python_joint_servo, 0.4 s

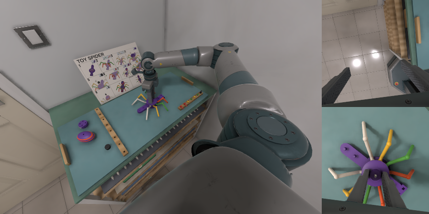R joints 84 57 -91 110 -95 85 20, 557 -331 857, 0 0 -100, 55 -83 0, 33. L joints 93 71 -74 121 101 -106 52, 469 401 1034, 0 0 -100, 0 -100 0, 128. Torso joints 662. Base. Head -39 49. Camera 115 -49 1384, 51 -41 -76, -63 -78 0
right.servo_j([1.463, 0.999, -1.590, 1.927, -1.665, 1.484, 0.345])
right.gripper.move(0.033)
left.servo_j([1.629, 1.236, -1.288, 2.108, 1.763, -1.844, 0.901])
left.gripper.move(0.128)
torso.move(0.662)
base.move(0.000, 0.000, 0.000)
head.move(-0.682, 0.855)

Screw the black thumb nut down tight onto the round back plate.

right.servo_j([1.513, 0.984, -1.562, 1.954, -1.615, 1.547, 0.340])
head.move(-0.679, 0.856)
